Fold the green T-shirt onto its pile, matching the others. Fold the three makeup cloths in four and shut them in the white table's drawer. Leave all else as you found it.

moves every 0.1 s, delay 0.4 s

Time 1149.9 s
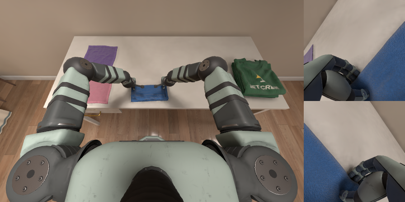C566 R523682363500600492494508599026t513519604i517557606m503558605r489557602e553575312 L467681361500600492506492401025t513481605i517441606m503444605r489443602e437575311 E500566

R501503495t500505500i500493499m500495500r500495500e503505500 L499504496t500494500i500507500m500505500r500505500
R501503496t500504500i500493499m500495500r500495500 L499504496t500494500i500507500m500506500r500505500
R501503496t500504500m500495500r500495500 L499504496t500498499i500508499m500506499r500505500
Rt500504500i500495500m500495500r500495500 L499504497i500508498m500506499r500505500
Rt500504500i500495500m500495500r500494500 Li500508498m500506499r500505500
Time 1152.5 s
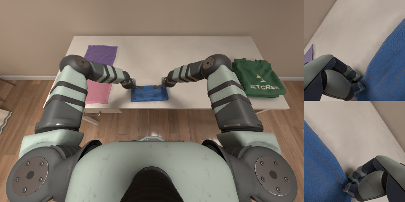C566 R523677359500600491494509599000t514529604i518541605m502540605r489538603e556569311 L466676357500600491506491401000t513470604i518457606m504459606r489462602e435569310 E500566

R501474485503500500500i497479489 L501473485503500500500e493479496
R502475483503500500500 L501474483503500500500e493481495
R501473482503500500500 L501473482503500501500e495481495
R501473482503500500500t503534483m502489494 L501474482503500501500
R501474482 L501474482
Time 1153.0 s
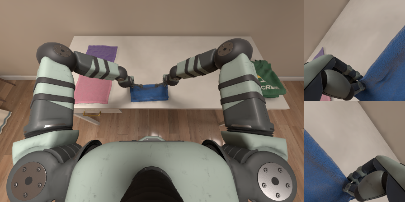C566 R523663354500600496494504600000t514529604i518541605m502540605r489538603e561555310 L467662352500600495506495400000t514469604i519457606m503459606r489462602e429557308 E500566

R501475481t503534482 L501474482
R500476482t503534482i497478488 L500476483
R500481486 L500481486
R501487490 L501486489
R501493494 L501493494
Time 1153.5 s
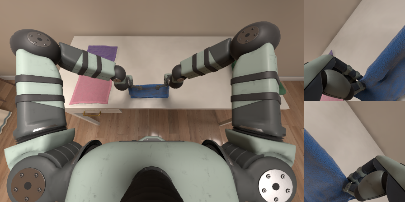C566 R524649345499600500494500600000t514529605i518542605m503541606r489538603e563542307 L467648342500600500506500400000t514469604i519457606m503460606r489462602e426546305 E500566

hold
hold
hold
hold
hold
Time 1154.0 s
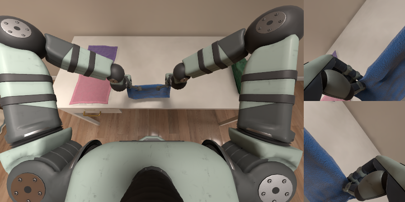C566 R524641340500600500494500600000t514529605i518542605m503541606r489538603e564537304 L467640337500600500506500400000t514469604i519457606m503460606r489462602e426541303 E500566

hold
hold
hold
hold
hold
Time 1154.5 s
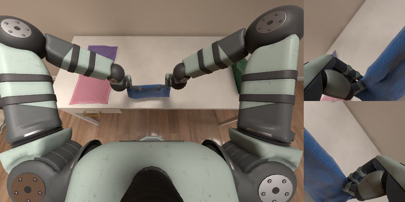C566 R524641340500600500494500600000t514529605i518542605m503541606r489538603e564537304 L467640337500600500506500400000t514469604i519457606m503460606r489462602e426541303 E500566

hold
hold
hold
hold
hold
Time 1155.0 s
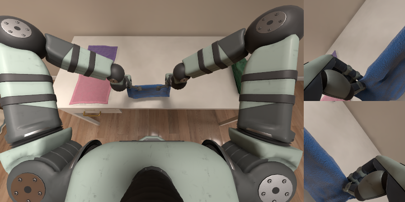C566 R524641340500600500494500600000t514529605i518542605m503541606r489538603e564537304 L467640337500600500506500400000t514469604i519457606m503460606r489462602e426541303 E500566

hold
hold
hold
hold
hold
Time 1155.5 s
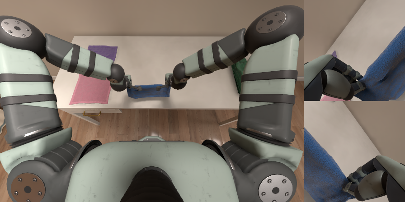C566 R524641340500600500494500600000t514530605i518542605m503541606r489538603e564537304 L467640337500600500506500400000t514469604i519457606m503460606r489462602e426541303 E500566

hold
hold
hold
hold
hold
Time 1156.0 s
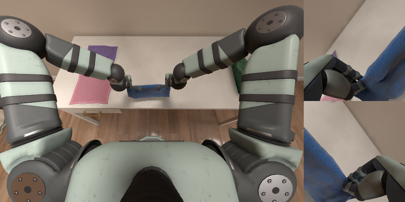C566 R524641340500600500494500600000t514530605i518542605m503541606r489538603e564537304 L467640337500600500506500400000t514469604i519457606m503460606r489462602e426541303 E500566

hold
hold
hold
hold
hold
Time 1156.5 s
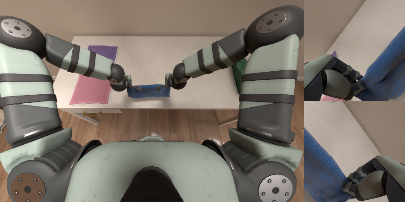C566 R524641340500600500494500600000t514530605i518542605m503541606r489538603e564537304 L467640337500600500506500400000t514469604i519457606m503460606r489462602e426541303 E500566

R500477504e507487492 L500477504
R500455509e512474483 L500455509
R501445514e512470479 L501445514
R501447516e509474480 L500447517
R500467511e505486489 L500467512
R500498501 L500498501
